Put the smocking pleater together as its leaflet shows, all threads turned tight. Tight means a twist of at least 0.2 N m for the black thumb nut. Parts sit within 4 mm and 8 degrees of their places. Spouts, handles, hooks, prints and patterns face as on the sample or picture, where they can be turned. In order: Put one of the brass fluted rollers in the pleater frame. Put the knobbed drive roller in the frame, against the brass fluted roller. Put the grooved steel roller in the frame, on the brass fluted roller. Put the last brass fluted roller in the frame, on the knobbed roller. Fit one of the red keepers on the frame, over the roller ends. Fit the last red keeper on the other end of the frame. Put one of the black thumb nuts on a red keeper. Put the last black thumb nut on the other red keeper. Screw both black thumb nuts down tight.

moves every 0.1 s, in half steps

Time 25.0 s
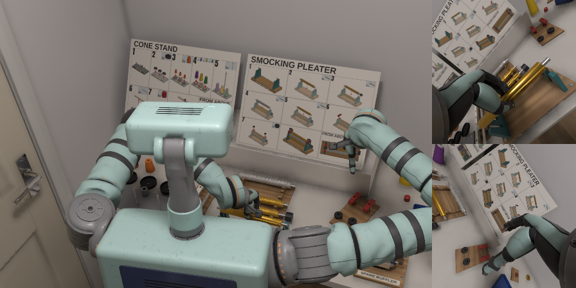C538 R571731514500600500506500600081t513490603i518589604m503590605e603698425 L502768502500600500458500409015t512475604i520447605m505447605e434690514

L494522500
L496520499502500501500
L496518499
L498514499
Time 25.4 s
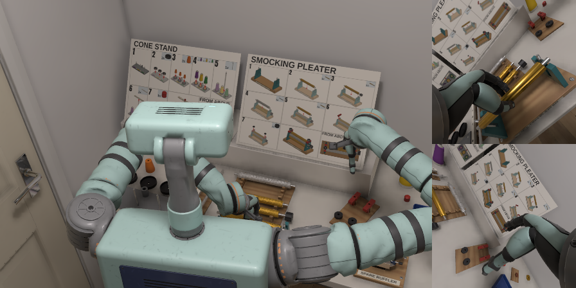C538 R571731514500600500506500600081t513490603i518589604m503590605e603698425 L502773503499600501458500409015t512475604i520447605m505447605e435694514

L499516497
L497524497
L496530499
L497532497
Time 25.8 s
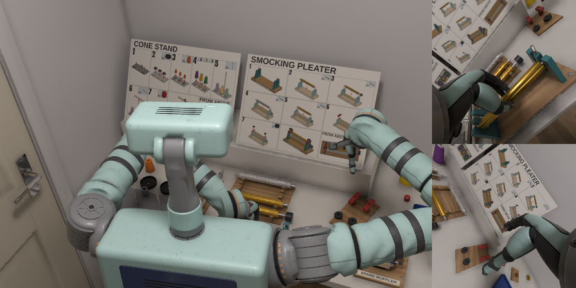C538 R571731514500600500506500600081t513490603i518589604m503590605e603698425 L502780503499600501458500409015t512475604i520447605m505447605e436699514

L499528497
L499520497
L497512497
hold
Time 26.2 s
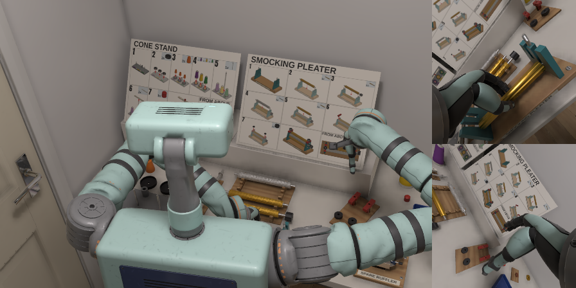C538 R571731514500600500506500600081t513490603i518589604m503590605e603698425 L502785503499600501458500409015t512475604i520447605m505447605e436704514

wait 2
L498496499t500489497i499505499m500506498
Lt500499500i500501500m500501500
Lt500501500i500499500m500499500
Lt500501500i500498500m500498500
Lt500502500i500498500m500498500
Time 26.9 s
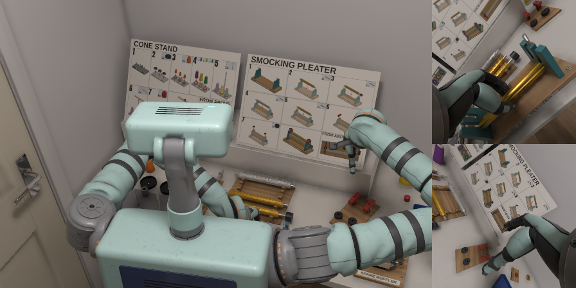C538 R571731514500600500506500600081t513490603i518589604m503590605e603698425 L502785503499600501458500409019t512477605i520445605m505445606e436704514

Lt500502500i500497500m500497500
Lt500503500
Lm500497500
hold
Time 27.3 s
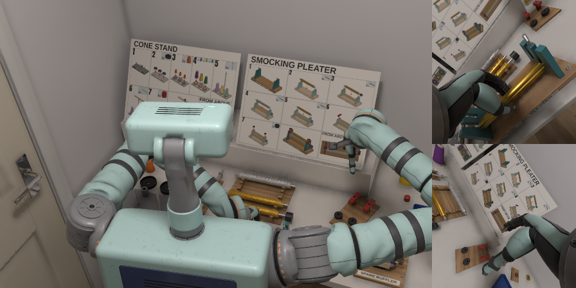C538 R571731514500600500506500600081t513490603i518589604m503590605e603698425 L502785503499600501458500409025t512480605i520442605m505441606e436704514

hold
Lm500500499
hold
L497488497
L499466497
L499446504503500499500
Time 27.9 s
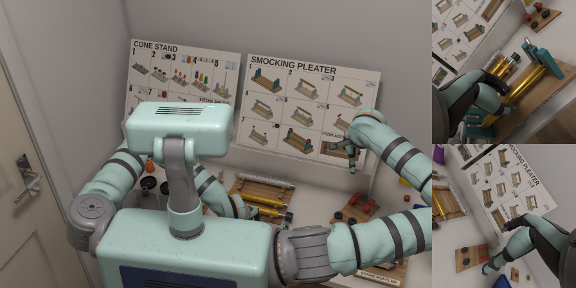C538 R571731514500600500506500600081t513490603i518589604m503590605e603698425 L502782503499600501458500409026t512480605i520442605m505441605e436702514

L500434513508498496500
L503440537510498495500
L510464571511498493500e477480505
L514490593511498493500e479502506
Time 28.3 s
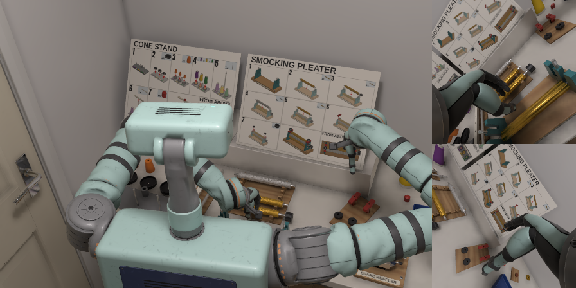C538 R571731514500600500506500600081t513490603i518589604m503590605e603698425 L504771512503600507459508409026t512480605i520442605m505441605e432695515

L510510596513498494500e484522505
L507524574513498494500
L503534537510498495500
L501532509
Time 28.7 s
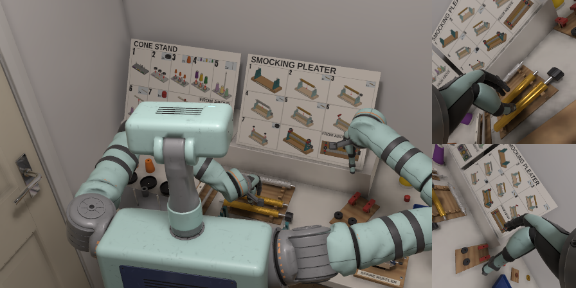C538 R571731514500600500506500600081t513490603i518589604m503590605e603698425 L506776528506599515461516409026t512480605i520442605m505441605e430700516

L500518500503500497500
L498508499
hold
hold
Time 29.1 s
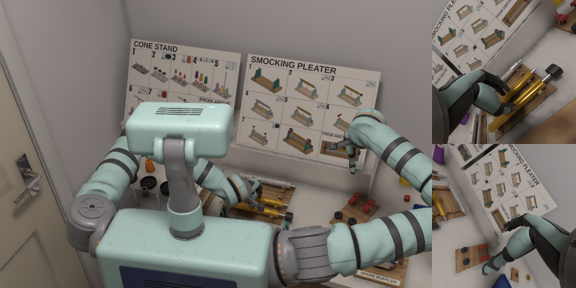C538 R571731514500600500506500600081t513490603i518589604m503590605e603698425 L507779528507598516461518410026t512480605i520442605m505441605e431703516

hold
hold
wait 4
L500512500499500502500
L501528503
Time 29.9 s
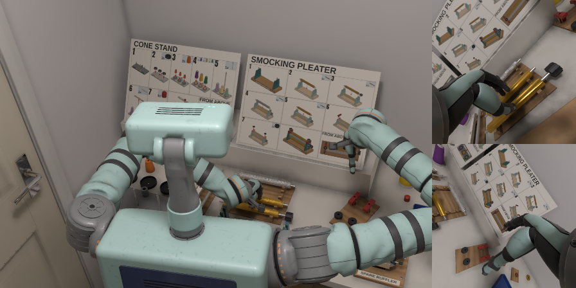C538 R571731514500600500506500600081t513490603i518589604m503590605e603698425 L507781528506599516461517410026t512480605i520442605m505441605e431704516

L501534504
L499534504e508524496
L499530504e508520496
L499522502e508518496
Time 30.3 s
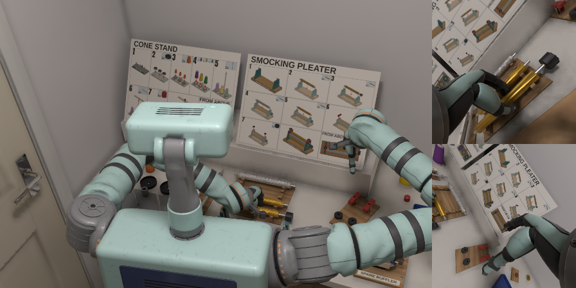C538 R571731514500600500506500600081t513490603i518589604m503590605e603698425 L507789530506599516461517410026t512480605i520442605m505441605e433710515

L498510499
hold
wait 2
Lt500494500i500506500m500504500
hold
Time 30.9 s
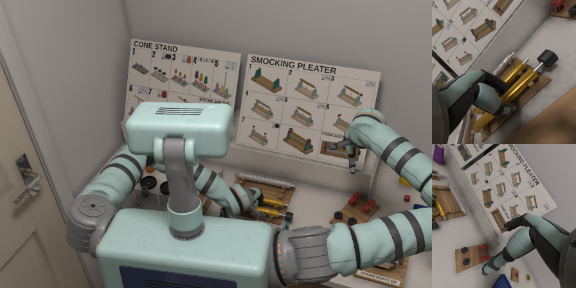C538 R571731514500600500506500600081t513490603i518589604m503590605e603698425 L507790530506599516461517410024t512479605i520443606m505442605e433711515

Li500506500m500504500
Lt500495500i499500500m500505500
Lt500498499i499503499m500501500
Lt501490497i499507498m500503498
Lt502483494i499511497m500507497
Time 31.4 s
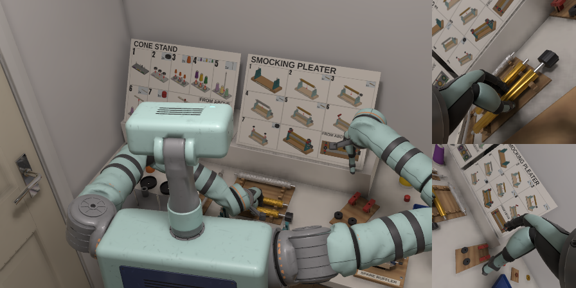C538 R571731514500600500506500600081t513490603i518589604m503590605e603698425 L507790530506599516461517410018t512475605i520445606m505445605e433711515

Lt502478492i498513496m499510496
hold
Li498513496
Lm500509496
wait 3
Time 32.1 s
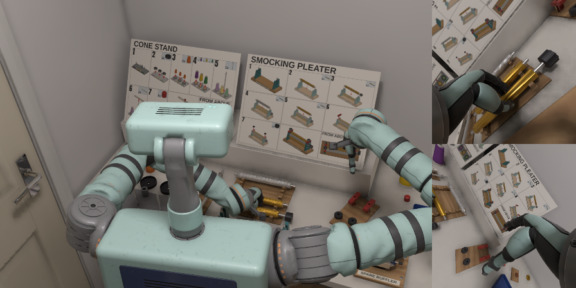C538 R571731514500600500506500600081t513490603i518589604m503590605e603698425 L507790530506599516461517409015t512474604i521447606m505446605e433711515

L499486497
L499466497
L498442499496500501500
L500422500488502504500e492438506
